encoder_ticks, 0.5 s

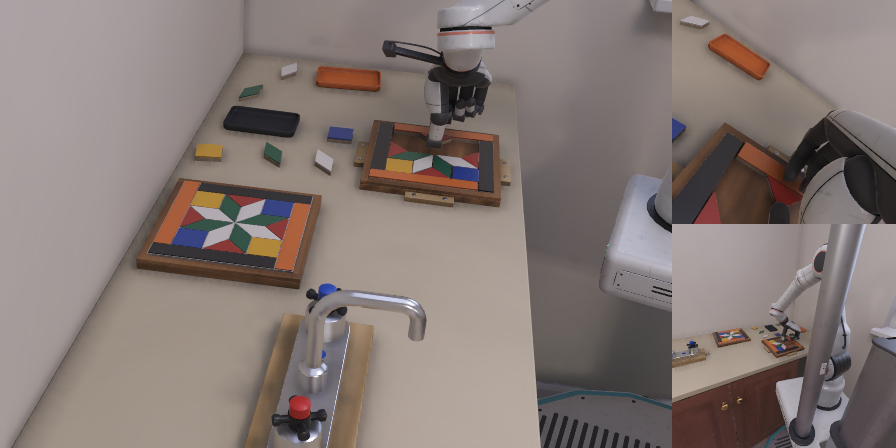R joints -16 9 123 -64 69 102, 525 -10 21, 1 0 -100, 23 -97 0, 16, tips 24 40 155, 24 93 156, 9 62 105, -14 57 92, -30 55 84. Torso joints 495. Base. Camera 167 1438 768, 29 -79 -54, -92 -39 7
1870,2151,3448,1321,2828,3210,16,24,40,155,24,93,156,9,62,105,-14,57,92,-30,55,84,495,0,0,2048

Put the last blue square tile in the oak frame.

1870,2169,3361,1326,2881,3131,27,23,32,155,23,101,156,9,62,106,-14,57,93,-30,56,85,494,0,0,2048
